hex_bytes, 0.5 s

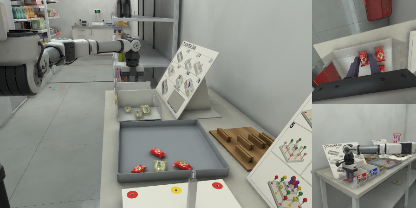R -116 371 1236, -1 100 0, 98 1 18, 27. Base. Camera 1247, 1 35 94, 100 -2 0

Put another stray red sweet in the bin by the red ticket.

80180281380B7FD805C78800800800
